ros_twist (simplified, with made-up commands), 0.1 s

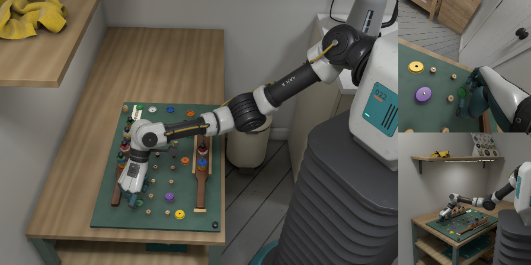R 549 -375 33, -1 1 -100, 79 62 0, 25, tips 16 19 107, 16 74 107, 7 44 74, -10 40 66, -21 39 59. Base. Camera 769 324 1048, -37 -60 -71, -85 53 0

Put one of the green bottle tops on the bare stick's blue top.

twist: {linear: {x: 0.009, y: -0.002, z: -0.004}, angular: {x: 0.00, y: 0.00, z: 0.00}}
gripper: {position: 0.025}
thumb: {thumb_x: 0.000, thumb_y: 0.000, thumb_z: 0.000}
index: {index_x: 0.000, index_y: 0.000, index_z: 0.000}
middle: {middle_x: 0.000, middle_y: 0.000, middle_z: 0.000}
ring: {ring_x: 0.000, ring_y: 0.000, ring_z: 0.000}
little: {little_x: 0.000, little_y: 0.000, little_z: 0.000}
cmd_vel: {linear: {x: 0.000, y: 0.000}, angular: {z: 0.00}}
